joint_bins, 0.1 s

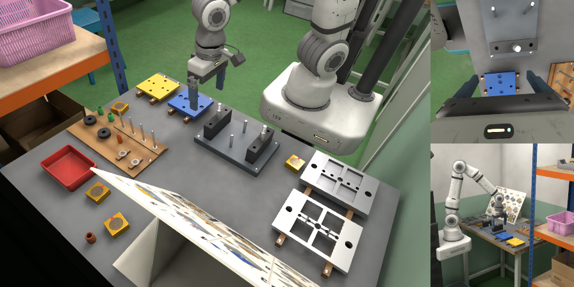R joints 32 6 131 0 43 57, 366 -191 92, 0 0 -100, 100 0 0, 108. Torso joints 393. Camera 850 153 545, -57 -36 -74, -58 81 6

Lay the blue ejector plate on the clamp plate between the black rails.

136 133 123 128 128 119 250 128
